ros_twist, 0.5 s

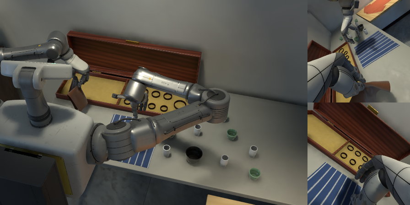R 507 -176 130, -9 0 -100, 100 1 -9, 38, tips 14 23 134, 25 78 136, 6 78 135, -11 78 132. L 554 118 193, -1 14 -99, -5 99 14, 0, tips 17 -44 134, 26 -55 136, 5 -51 136, -11 -51 131. Base. Camera -598 -507 1382, 68 16 -72, 24 -97 2

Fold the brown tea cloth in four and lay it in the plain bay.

right_twist: {linear: {x: -0.008, y: 0.001, z: 0.005}, angular: {x: 0.00, y: -0.01, z: 0.00}}
right_gripper: {position: 0.039}
right_thumb: {thumb_x: 0.000, thumb_y: 0.000, thumb_z: 0.000}
right_index: {index_x: 0.000, index_y: 0.000, index_z: 0.000}
right_middle: {middle_x: 0.000, middle_y: 0.000, middle_z: 0.000}
right_ring: {ring_x: 0.000, ring_y: 0.000, ring_z: 0.000}
left_twist: {linear: {x: -0.008, y: 0.001, z: 0.005}, angular: {x: 0.00, y: -0.01, z: 0.00}}
left_gripper: {position: 0.000}
left_thumb: {thumb_x: 0.000, thumb_y: 0.000, thumb_z: 0.000}
left_index: {index_x: 0.000, index_y: 0.000, index_z: 0.000}
left_middle: {middle_x: 0.000, middle_y: 0.000, middle_z: 0.000}
left_ring: {ring_x: 0.000, ring_y: 0.000, ring_z: 0.000}
cmd_vel: {linear: {x: 0.038, y: -0.022}, angular: {z: 0.000}}
